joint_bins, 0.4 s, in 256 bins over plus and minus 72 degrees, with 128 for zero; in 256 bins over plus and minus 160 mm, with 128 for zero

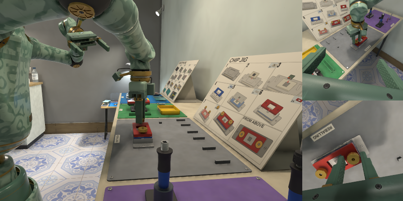R joints 114 52 -115 108 -114 87 -116, 494 -264 54, 1 0 -100, 57 82 0, 33. L joints 86 37 -54 142 88 -80 -133, 399 -8 280, 38 -78 -50, -93 -31 -21, 110. Torso joints 237. Camera 266 -801 220, 44 88 -18, 90 -44 2

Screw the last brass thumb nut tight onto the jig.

132 127 124 128 131 125 72 44 128 128 128 128 128 128 128 255 128
